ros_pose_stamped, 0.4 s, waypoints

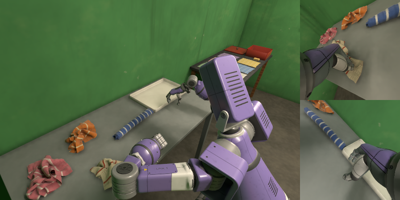R 574 -306 953, 0 0 -100, 94 35 0, 54, tips 15 12 124, 21 81 125, 4 81 125, -12 81 122. L 449 205 856, 1 0 -100, -80 -60 -1, 0, tips 14 -42 125, 21 -49 125, 4 -48 125, -12 -47 122. Base. Camera 5 653 1702, 53 -64 -56, -75 -66 5
right_pose: {position: {x: 0.5744, y: -0.3056, z: 0.9531}, orientation: {x: -0.571, y: -0.821, z: 0.001, w: 0.001}}
right_gripper: {position: 0.0537}
right_thumb: {thumb_x: 0.0149, thumb_y: 0.0124, thumb_z: 0.1242}
right_index: {index_x: 0.0210, index_y: 0.0810, index_z: 0.1253}
right_middle: {middle_x: 0.0039, middle_y: 0.0813, middle_z: 0.1254}
right_ring: {ring_x: -0.0125, ring_y: 0.0813, ring_z: 0.1216}
left_pose: {position: {x: 0.4494, y: 0.2051, z: 0.8555}, orientation: {x: -0.893, y: 0.449, z: -0.006, w: 0.005}}
left_gripper: {position: 0.0000}
left_thumb: {thumb_x: 0.0136, thumb_y: -0.0424, thumb_z: 0.1251}
left_index: {index_x: 0.0209, index_y: -0.0490, index_z: 0.1251}
left_middle: {middle_x: 0.0039, middle_y: -0.0478, middle_z: 0.1249}
left_ring: {ring_x: -0.0122, ring_y: -0.0466, ring_z: 0.1220}
base: {forward: 0.0000, left: 0.0000, turn_left: 0.000}

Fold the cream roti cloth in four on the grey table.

right_pose: {position: {x: 0.5746, y: -0.3054, z: 0.9530}, orientation: {x: -0.571, y: -0.821, z: 0.001, w: 0.001}}
right_thumb: {thumb_x: 0.0153, thumb_y: 0.0122, thumb_z: 0.1242}
right_index: {index_x: 0.0209, index_y: 0.0809, index_z: 0.1254}
right_middle: {middle_x: 0.0039, middle_y: 0.0812, middle_z: 0.1255}
left_pose: {position: {x: 0.4493, y: 0.2052, z: 0.8690}, orientation: {x: -0.893, y: 0.449, z: -0.005, w: 0.005}}
left_thumb: {thumb_x: 0.0173, thumb_y: -0.0640, thumb_z: 0.1173}
left_index: {index_x: 0.0194, index_y: -0.0378, index_z: 0.1204}
left_middle: {middle_x: 0.0048, middle_y: -0.0416, middle_z: 0.1221}
left_ring: {ring_x: -0.0122, ring_y: -0.0465, ring_z: 0.1220}
base: {forward: 0.0000, left: -0.0002, turn_left: 0.000}
